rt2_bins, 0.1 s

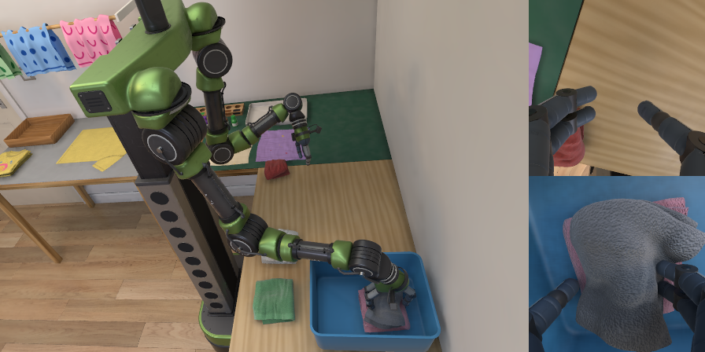R 592 -365 48, 0 0 -100, -100 0 0, 78, tips 0 -48 145, 12 47 147, -12 48 147. L 349 243 111, 3 -7 -100, 33 -94 7, 42, tips 0 30 145, 12 -29 147, -12 -29 147. Base. Camera 446 -897 1062, -18 73 -66, 98 9 -17

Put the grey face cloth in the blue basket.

0 128 128 131 128 128 128 95 128 128 128 128 128 128 128 128 128 128 128 128 128 128 128 169 128 128 128 128 128 128 128 128 128 128 128 128
